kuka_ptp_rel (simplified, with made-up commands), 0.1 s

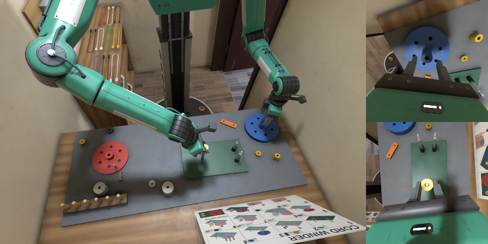R joints 72 26 -114 86 -86 32 -37, 552 -28 137, 0 49 -87, 100 1 0, 30. L joints 1 15 -6 102 15 -100 68, 462 303 101, 1 0 -100, 85 -52 0, 52. Torso joints 846. Base. Camera 878 -198 851, -54 14 -83, 24 97 0

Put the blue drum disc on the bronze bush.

R: PTP_REL {A1 -0.69, A2 -0.20, A3 0.09, A4 -0.80, A5 0.15, A6 -0.23, A7 -0.73}
R: GRIP(18.4)
L: PTP_REL {A1 -0.11, A2 -0.08, A3 -0.09, A4 -0.78, A5 -0.14, A6 0.86, A7 -0.14}
